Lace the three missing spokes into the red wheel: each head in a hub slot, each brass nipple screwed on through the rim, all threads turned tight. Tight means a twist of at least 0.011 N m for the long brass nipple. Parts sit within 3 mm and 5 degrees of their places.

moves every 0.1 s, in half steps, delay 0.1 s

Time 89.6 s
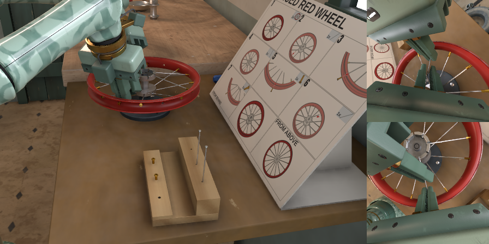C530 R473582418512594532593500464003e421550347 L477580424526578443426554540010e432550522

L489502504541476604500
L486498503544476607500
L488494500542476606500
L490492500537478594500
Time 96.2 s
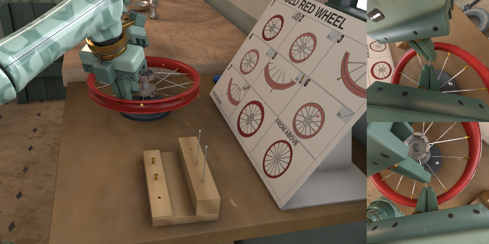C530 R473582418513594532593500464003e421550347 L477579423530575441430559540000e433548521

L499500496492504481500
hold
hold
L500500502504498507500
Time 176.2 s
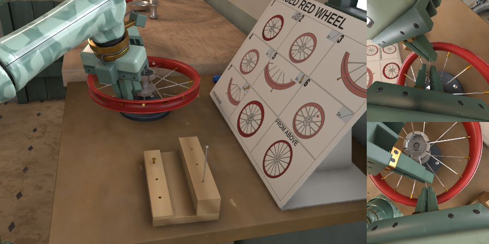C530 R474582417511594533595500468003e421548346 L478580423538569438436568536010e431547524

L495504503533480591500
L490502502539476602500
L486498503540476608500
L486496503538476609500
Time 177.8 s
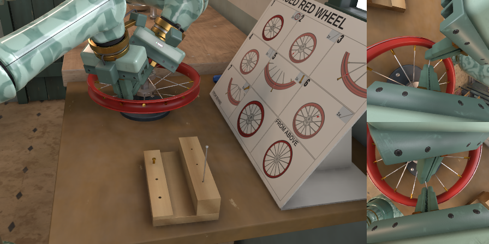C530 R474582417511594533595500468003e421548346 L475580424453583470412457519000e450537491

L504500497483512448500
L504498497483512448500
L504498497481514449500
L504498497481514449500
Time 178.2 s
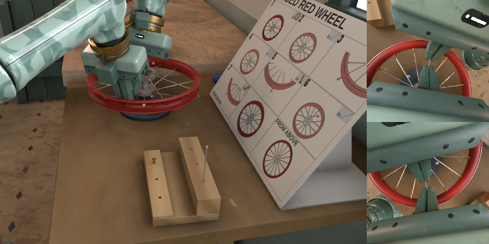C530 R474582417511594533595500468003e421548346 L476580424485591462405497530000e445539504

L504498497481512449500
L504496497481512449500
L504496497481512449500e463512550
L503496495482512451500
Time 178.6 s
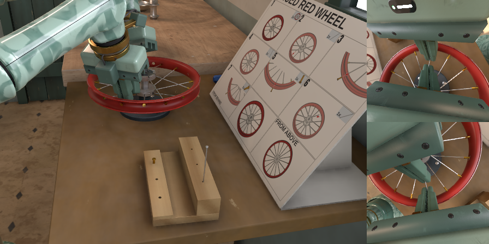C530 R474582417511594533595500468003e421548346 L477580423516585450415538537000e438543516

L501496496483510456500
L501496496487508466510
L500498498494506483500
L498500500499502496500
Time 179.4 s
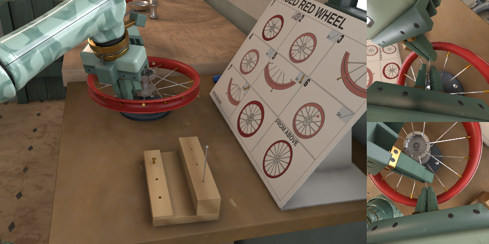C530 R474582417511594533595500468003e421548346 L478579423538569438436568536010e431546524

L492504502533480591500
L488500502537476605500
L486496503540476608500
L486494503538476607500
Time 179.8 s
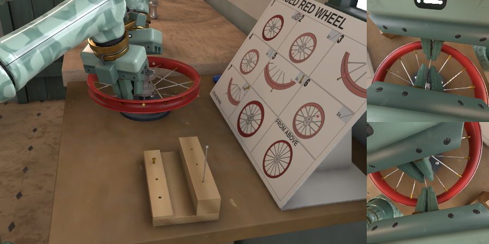C530 R474582417511594533595500468003e421548346 L477581424494591458406509533010e443540508

L488494500534478597500
L492492500528480580500
L495492497517488545500
L498496498505496515500
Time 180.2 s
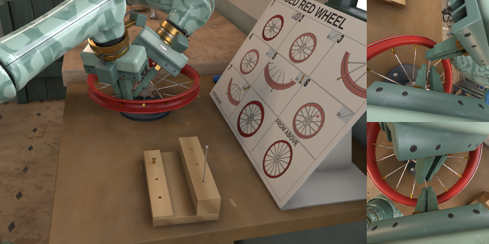C530 R474582417511594533595500468003e421548346 L475580424438573473422438512010e452536483

hold
hold
L500500500502500500490
hold
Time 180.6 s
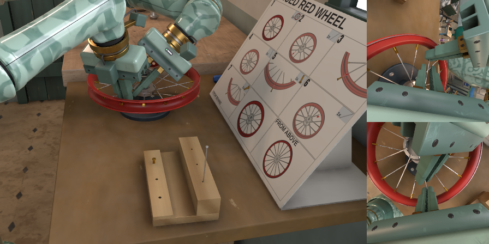C530 R474582417511594533595500468003e421548346 L475579424433569473427433509010e452536480

L500498500499500496500
L500500500495504487500
L500500500491506473500
L502502500486510460500
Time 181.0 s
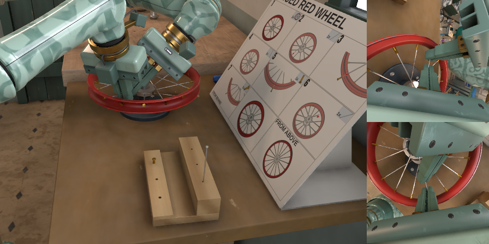C530 R474582417511594533595500468003e421548346 L475579424436572473424436511000e452536482

L502502500484512452500
L504502499481512449500
L504502497481512449500
L504502497483512448500
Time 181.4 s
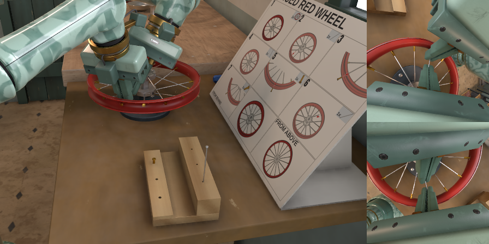C530 R474582417511594533595500468003e421548346 L475580424460586468409466522000e449537495

L504500497481514449500
L504500497481514447500
L504500497481512447500
L504500497481512449500
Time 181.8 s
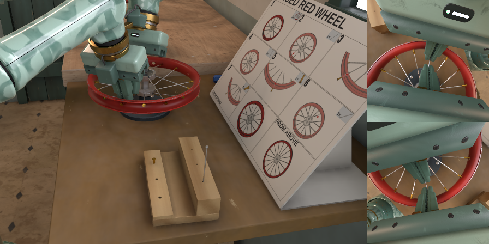C530 R474582417511594533595500468003e421548346 L476580424493591459406507533000e443539508

L504498497481512449500
L504498497481512449500
L503498495480512451500
L503498495483510458500e468512535
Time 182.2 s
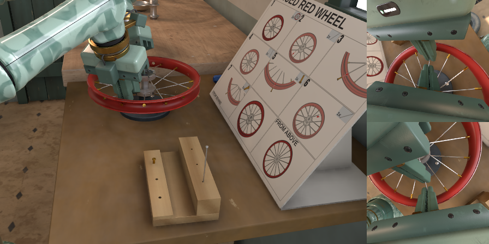C530 R474582417511594533595500468003e421548346 L477580423524581446420548537000e436544519

L501498496487508468510
L500500498493506483500
L500500498499502494500
hold
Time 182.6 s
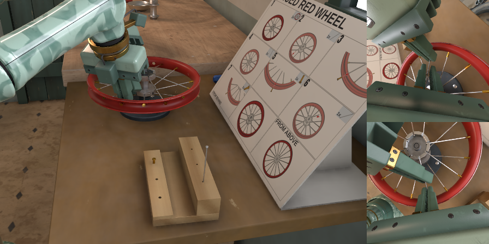C530 R474582417511594533595500468003e421548347 L478579423538568437437569536010e430546524

L500500498501498506500
L498504502511492536500
L497504505526484568500
L492502502535480591500
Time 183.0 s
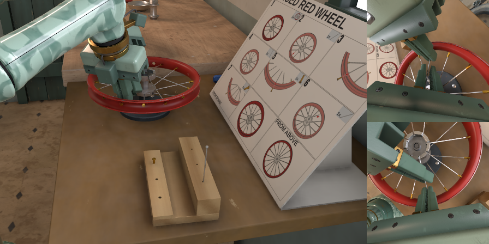C530 R474582417512594533595500468003e421548346 L478580423533574441429561536010e432545522

L488502502539476604500
L486498503540474608500
L486494503538476607500
L488492500534478597500
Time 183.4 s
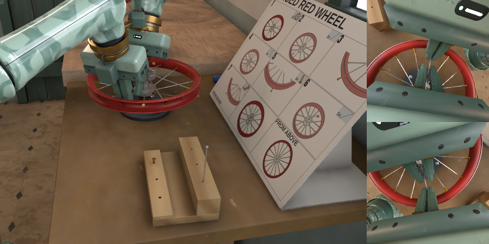C530 R474582417511594533595500468003e421548347 L476581424477590464405487529010e446538502

L491492498526482580490
L495492497515488546500
hold
L498498498502500502500
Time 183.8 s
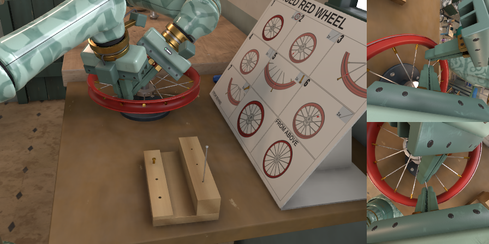C530 R474582417512594533595500468003e421548347 L475579424434570473426433510000e452536480

L500498500500500498500
L500500500495504487500
L500500500490508471500
L502502500486510460500
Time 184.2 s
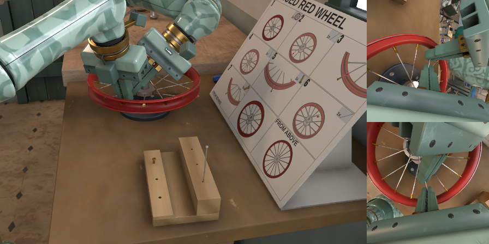C530 R474582417511594533595500468003e421548347 L475579424435571473424435511000e452536481

L504502497484510452500
L504502497483512448500
L504500497481514447500
L504500497481512447500
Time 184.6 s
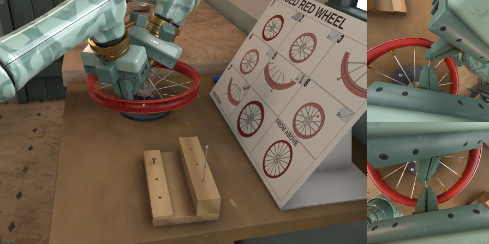C530 R474582417511594533595500468003e421548347 L475580424460586469409466522000e449536495

L504500497481512449500
L504500497482514451500
L504498497481512449500
L503498495481512449500
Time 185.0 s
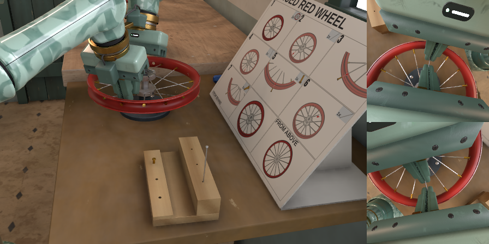C530 R474582417511594533595500468003e421548347 L476580424493591459406507533000e443539508

L503498495481512449500
L503498495481512449500
L503498495482512451500
L501498496483510458500
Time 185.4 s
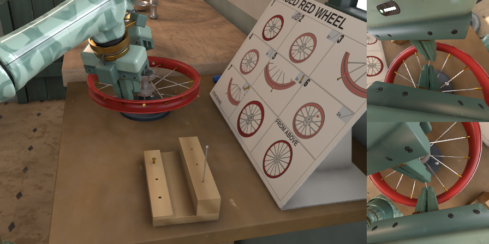C530 R474582417511594533595500468003e421548347 L477580423523581447420547537000e436543518

L501498496487508468510e475506529
L499498496493506483500
L500498498497502495500
L500500500
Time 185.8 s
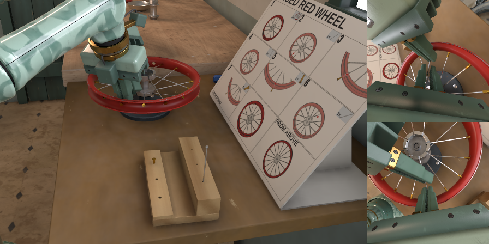C530 R474582417511594533595500468003e421548346 L478579423538568438437569536010e430545524

L498500500504498507500
L498504502513492536500
L498506502526484566500
L494504501535478591500
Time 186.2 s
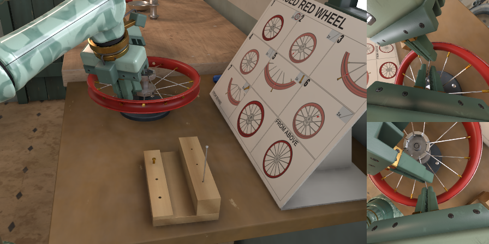C530 R474582417512594533595500468003e421548346 L478580423532574441429560537010e433544522

L488500502537476605500
L486498503538476609500
L486494503538476607500
L488492500534478597500
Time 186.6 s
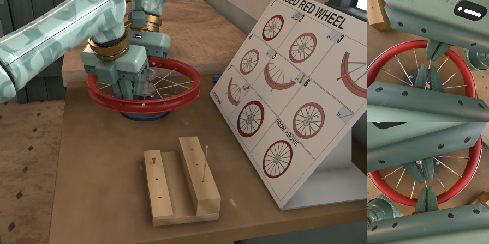C530 R474582417512594533595500468003e421548347 L476581424477590464405487529010e446537502

L492492500528482580490
L496494499517488545500
hold
L500500498496502489500
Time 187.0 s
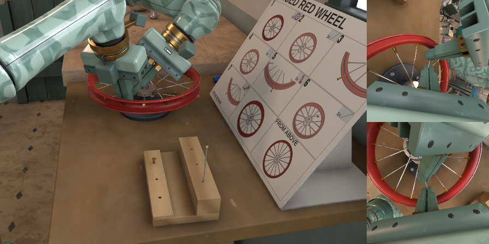C530 R474582417512594533595499468003e421548347 L475579424434570473426433510000e452536480

L500500498491506473500
L502500498488510460500
L504500497484512450500
L504500497481512447500
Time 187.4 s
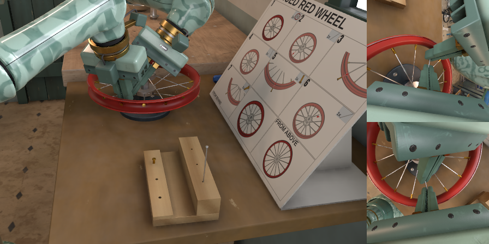C530 R474582417511594533595500468003e421548346 L475580424445579472416447516000e451535487

L504500497481512449500
L504500497481514449500
L504498497483514448500
L504498497481512449500
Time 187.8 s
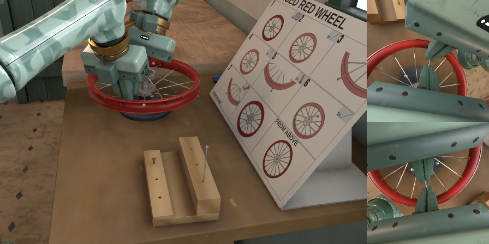C530 R474582417511594533595500468003e421548346 L476580424476590464405487528000e446537502

L503498495481512449500
L503498495481512449500
L503498495481512449500
L503498495481512449500
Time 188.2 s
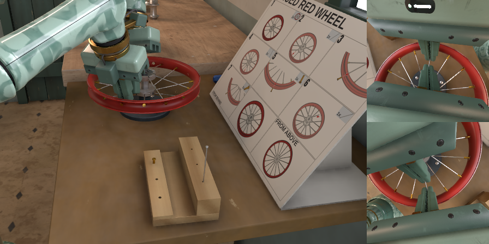C530 R474582417511594533595500468003e421548346 L477580423509588453411528536000e440540513

L503498495482512451500
L501496496483510458500
L499498496487508468510
L499498496492506481500
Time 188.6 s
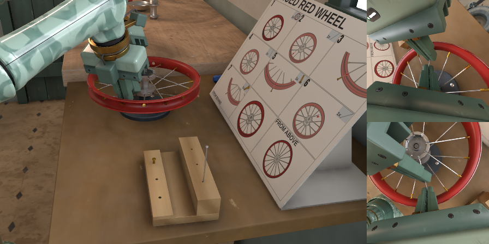C530 R474582417511594533595500468003e421548346 L478580423534573441431562536000e432545523

hold
hold
hold
hold
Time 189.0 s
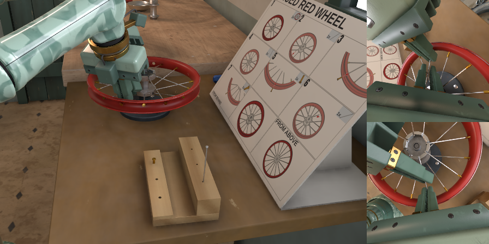C530 R474582417511594533595500468003e421548346 L478580423538568437437569536010e430546524

L498502502513490534500e527478472
L496504503526482570500
L494504501535478593500
L489502504539476604500
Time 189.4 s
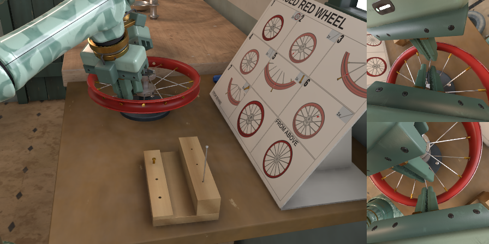C530 R474582417512594533595500468003e421548347 L478580423518584449416540536010e436542519

L486498503539476611500
L486494501538476609500
L488492500534478597500
L492492500528482580490
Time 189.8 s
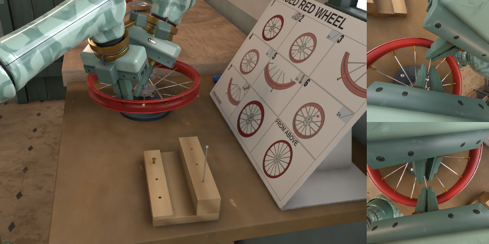C530 R474582417511594533595500468003e421548347 L475580424454583470411458520010e449536495

L496494499515488546500
L498496498505494515500
hold
L500498498499502496500
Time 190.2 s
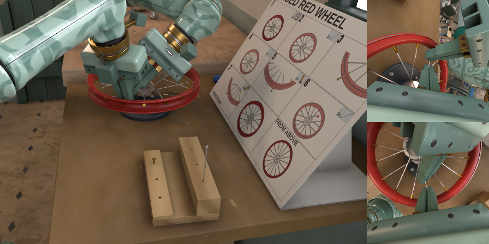C530 R474582417512594533595500468003e421548347 L475579424433569473427432509000e452536480

L500498498495504485500
L502500498491506473500
L504500497488508460500
L504500497484512450500
